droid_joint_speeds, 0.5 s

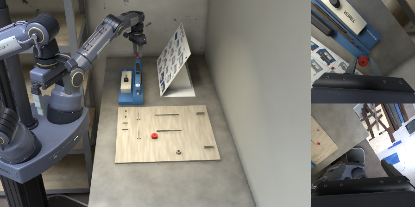R joints -19 8 3 64 -21 114 14, 380 -230 521, 0 0 -100, 0 -100 0, 110. L joints 80 48 -28 38 23 78 150, 68 815 134, 0 0 -100, -92 39 0, 37. Torso joints 595. Base. Camera 1055 -919 1138, -37 74 -56, 89 45 0

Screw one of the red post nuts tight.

[0.00, 0.00, 0.00, 0.00, 0.00, 0.00, 0.00, 0.00, -0.02, 0.00, -0.07, 0.01, 0.05, 0.01, 0.49, 0.85, 0.000, 0.000, 0.000, 0.000]
